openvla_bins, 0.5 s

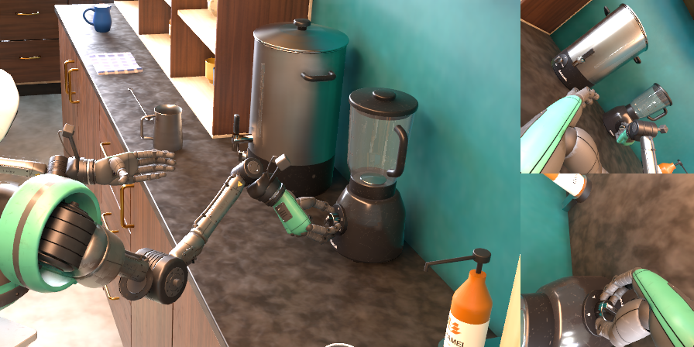R 160 100 1939, 84 6 54, 17 91 -38, 26, tips 15 29 124, 23 70 125, 6 70 125, -10 42 57, -22 42 51. L -243 -7 1955, 82 22 -52, -57 32 -76, 96, tips 15 36 106, 21 -129 107, 4 -130 108, -13 -130 105, -30 -124 85. Camera 1011, 6 -90 -43

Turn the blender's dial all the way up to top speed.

129 128 126 206 124 158 27 129 133 126 128 125 127 128 125 127 128 129 127 128 128 128 128 128 128 128 128 128 255 128 128 128 128 128 128 128 128 128 128 128 128 128 128 128
